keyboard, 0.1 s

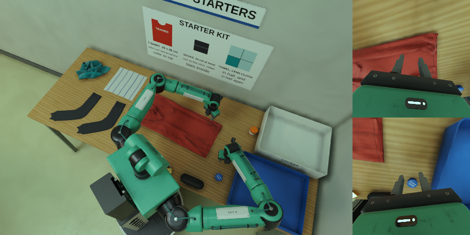R 343 1372 442, 0 100 2, 98 0 -17, 41. L 271 1373 764, 0 100 -1, 62 0 -79, 40. Base. Camera 2303, 2 88 48, 100 -3 0

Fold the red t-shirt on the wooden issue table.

R> a13 f4 w13 e2 L> d11 f4 s5 q3 z3
